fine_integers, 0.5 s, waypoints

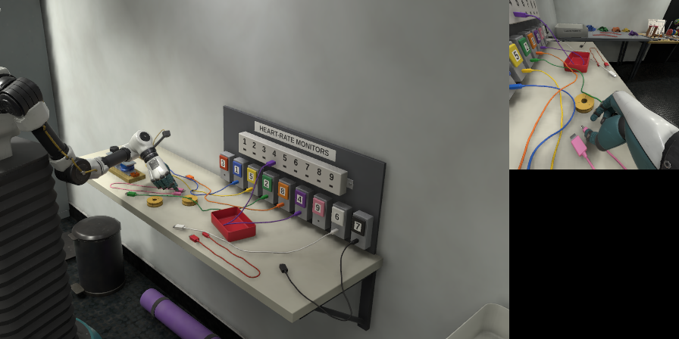R 464 -401 901, 36 -39 -85, -73 -69 1, 8, tips 15 30 124, 16 64 125, 6 43 74, -10 40 66, -21 39 59. Base. Camera -1031 -1645 1829, 79 47 -41, 51 -86 1
46441,-40088,90067,25896,-11153,7454,807,1535,3049,12411,1554,6376,12534,631,4335,7389,-983,4003,6590,-2150,3883,5945,0,0,0

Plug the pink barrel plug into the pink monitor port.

46902,-39739,87328,25926,-11146,7483,1085,1535,2827,12444,1502,6553,12555,627,4339,7417,-986,4010,6616,-2049,3886,5889,-1,-7,1
